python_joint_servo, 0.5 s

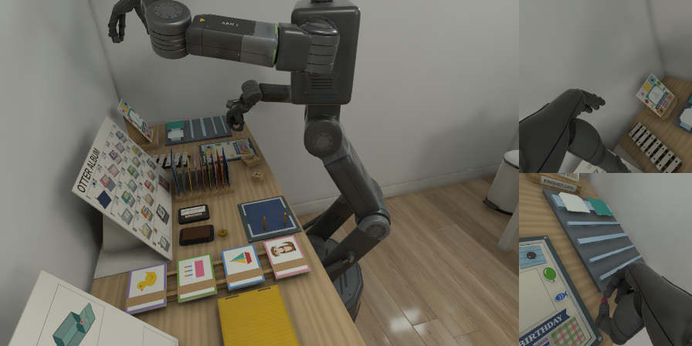R joints -5 29 -29 125 -13 -95 72, 328 -242 837, 0 0 -100, 79 -62 0, 1, tips 18 34 106, 19 57 108, 6 44 67, -10 41 60, -22 40 54. L joints 99 11 -66 75 60 -95 55, 562 -7 1268, 1 -5 -100, -100 6 -1, 96, tips 15 12 123, 21 -106 124, 4 -106 125, -13 -107 122, -28 -104 102. Torso joints 384. Base. Camera 30 986 1419, 14 -83 -54, -99 -13 -5
right.servo_j([-0.088, 0.502, -0.499, 2.188, -0.235, -1.651, 1.251])
right.gripper.move(0.001)
right.move_thumb(0.018, 0.034, 0.106)
right.move_index(0.019, 0.057, 0.108)
right.move_middle(0.006, 0.044, 0.067)
right.move_ring(-0.010, 0.041, 0.060)
right.move_little(-0.022, 0.040, 0.054)
left.servo_j([1.723, 0.185, -1.148, 1.308, 1.048, -1.651, 0.964])
left.gripper.move(0.096)
left.move_thumb(0.015, 0.012, 0.123)
left.move_index(0.021, -0.106, 0.124)
left.move_middle(0.004, -0.106, 0.125)
left.move_ring(-0.013, -0.107, 0.122)
left.move_little(-0.028, -0.104, 0.102)
torso.move(0.384)
base.move(0.000, 0.000, 0.000)

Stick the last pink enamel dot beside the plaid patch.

right.servo_j([-0.126, 0.407, -0.640, 2.199, -0.394, -1.705, 1.304])
right.gripper.move(0.000)
right.move_thumb(0.018, 0.037, 0.105)
right.move_index(0.019, 0.054, 0.106)
right.move_middle(0.006, 0.044, 0.068)
